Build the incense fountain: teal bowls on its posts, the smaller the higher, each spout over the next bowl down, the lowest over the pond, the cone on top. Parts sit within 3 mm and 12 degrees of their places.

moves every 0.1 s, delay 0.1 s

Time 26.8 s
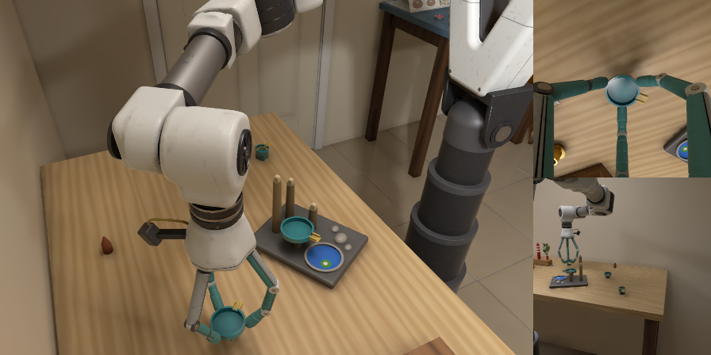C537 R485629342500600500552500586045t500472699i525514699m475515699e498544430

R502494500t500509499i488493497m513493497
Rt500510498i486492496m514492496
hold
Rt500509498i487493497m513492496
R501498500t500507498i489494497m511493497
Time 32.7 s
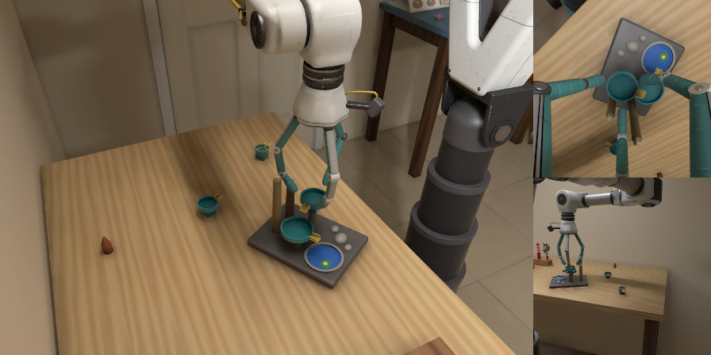C537 R520612399500600500430500429056t500465699i530518700m470518699e484534479

R473456508500514500500
R457470513500522500500
R445485517500529500500
R438499519500534500500
R434510519500536500500
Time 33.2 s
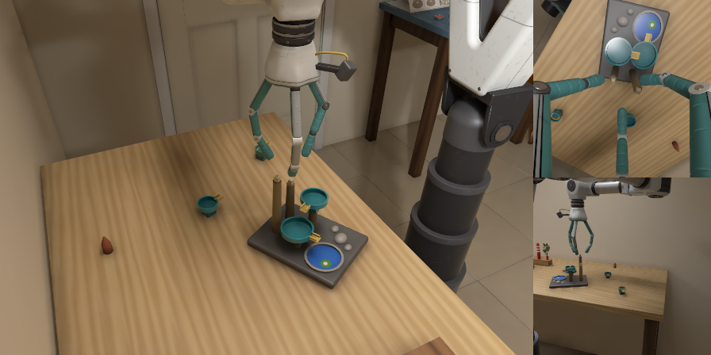C537 R504603404500600500413500451057t500465699i530518700m470518699e485528490

R434519519500537500500
R436525519500537501500
R440533518501536501500
R446540517501535501500
R456546513500529501500
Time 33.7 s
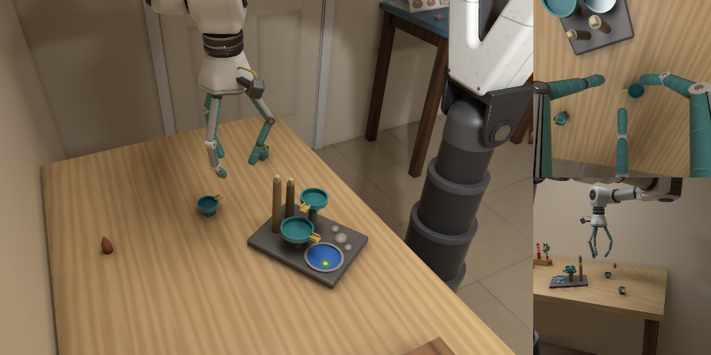C537 R480613411500600500400501497057t500465699i530518700m470518699e487533499

R468549510500523501500
R480543506500514501500
R490534503500508501500
R496521501
hold
